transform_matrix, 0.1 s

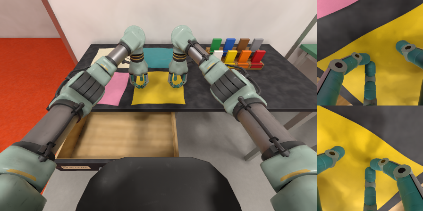R 655 -90 831, 0 0 -100, -100 0 0, 30, tips 0 -52 147, 8 4 147, -8 4 147. L 651 94 830, 0 0 -100, 100 0 0, 30, tips 0 52 147, 7 -4 147, -8 -4 147. Base. Head 0 49. Camera 106 0 1298, 66 0 -75, 0 -100 0
right matrix: 0.002 -1.000 -0.001 0.655 -1.000 -0.002 0.000 -0.090 0.000 0.001 -1.000 0.831; gripper: 0.030; thumb: 0.000 -0.052 0.147; index: 0.008 0.004 0.147; middle: -0.008 0.004 0.147
left matrix: 0.001 1.000 0.002 0.651 1.000 -0.001 0.003 0.094 0.003 0.002 -1.000 0.830; gripper: 0.030; thumb: 0.000 0.052 0.147; index: 0.007 -0.004 0.147; middle: -0.008 -0.004 0.147
base: 0.000 0.000 0.000
head: 0.001 0.849

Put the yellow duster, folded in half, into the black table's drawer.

right matrix: 0.002 -1.000 0.000 0.655 -1.000 -0.002 0.000 -0.089 0.000 0.000 -1.000 0.821; middle: -0.007 0.004 0.147
left matrix: 0.001 1.000 0.004 0.652 1.000 -0.001 0.003 0.093 0.003 0.004 -1.000 0.821; gripper: 0.029; middle: -0.007 -0.004 0.146
